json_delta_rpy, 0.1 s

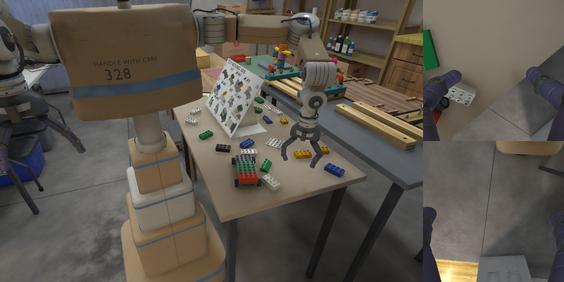R 318 -260 307, 0 0 -100, 0 100 0, 126, tips 0 -74 146, 0 74 147. L 355 453 82, 0 -1 -100, 78 63 -1, 75, tips 0 46 146, 0 -45 147. Base. Camera 851 -81 604, -78 32 -54, 40 92 -3

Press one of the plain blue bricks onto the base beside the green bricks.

{"left": {"position": {"x": 4.8, "y": 23.1, "z": -2.4}, "rotation": {"roll": -0.1, "pitch": 0.0, "yaw": -3.7}}}
